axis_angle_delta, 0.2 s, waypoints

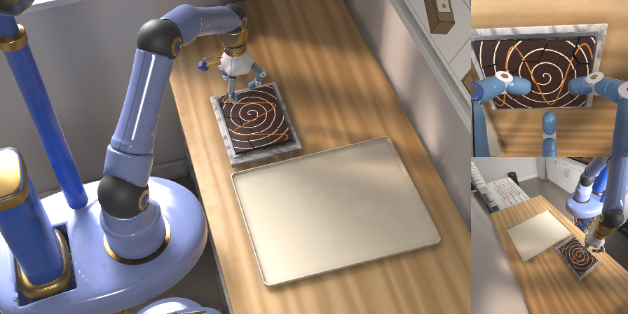R 425 382 964, 0 0 -100, 56 83 0, 48, tips 0 -32 133, 28 16 133, -27 16 132. Base. Camera 118 -1040 2428, 12 63 -77, 96 -28 -8

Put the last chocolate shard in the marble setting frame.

position: 0.0 -0.7 1.6; rotation: -0.01 -0.08 1.00 0.1; gripper: 5.9; thumb: 0.0 -0.5 0.7; index: 0.7 0.5 1.0; middle: -0.8 0.4 1.0
base: 0.0 0.0 0.0
